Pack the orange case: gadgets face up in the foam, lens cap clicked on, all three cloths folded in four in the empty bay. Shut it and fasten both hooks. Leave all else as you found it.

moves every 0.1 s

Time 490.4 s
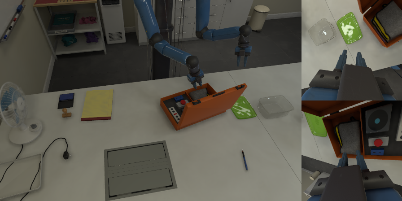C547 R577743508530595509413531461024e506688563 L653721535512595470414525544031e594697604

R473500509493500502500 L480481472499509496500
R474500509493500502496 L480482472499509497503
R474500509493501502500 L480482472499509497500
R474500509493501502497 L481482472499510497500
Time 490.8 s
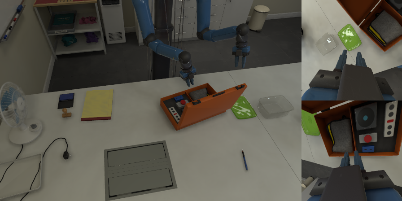C547 R565743513527596498412524459018e497694573 L644713522513594467422530555031e595696598

R474500508493500502500 L481482472499509497500
R474501508493500503497 L480483472500509497500
R474503509494501502500 L479486472501509498500
R474505509495501502500 L479489471503508498500
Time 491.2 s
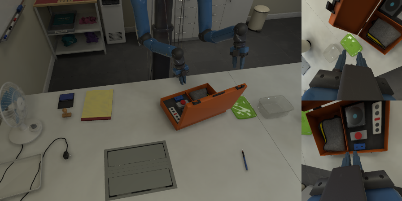C547 R555743516524596489411518457012e488697584 L636706511513593466431533564034e597694589

R473507508496500502500 L479492470504507499500
R474507508497500502496 L478493469504507499500
R474508508497501502500 L478494470504507499500
R473508508497501502500 L478494470505507500500
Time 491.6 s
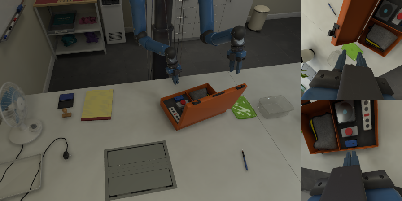C547 R542746520521596482410512457005e480698593 L625702496511595471440529575034e597690577

R473507509496501502500 L479494470505507499500
R473507509496501502495 L479493470504507499500
R474507508497501501500 L478493471504507499500
R475507508497501501500 L478494471505506500500
